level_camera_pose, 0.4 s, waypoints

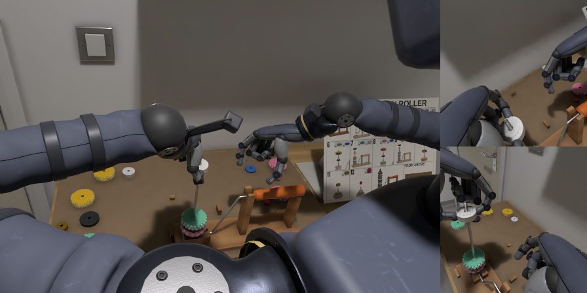R 129 458 561, -30 89 -34, -76 0 65, 45, tips 15 6 121, 15 88 122, 6 44 74, -10 40 66, -21 39 59. L 8 431 516, 30 95 11, 8 9 -99, 18, tips 17 -23 107, 18 -68 108, 6 -45 63, -10 -43 56, -22 -41 51. Base. Camera 670, 7 58 81, 99 -11 0
R532615390470589466424500565045t500500500i500500500m500500500r500500500l500500500 L502608379530595511508509401018t500500500i500500500m500500500r500500500l500500500 B500500500

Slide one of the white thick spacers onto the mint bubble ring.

Rt500501500m500500499 L502624379530595504507502400003t500497498i500505499m500500501r500500501
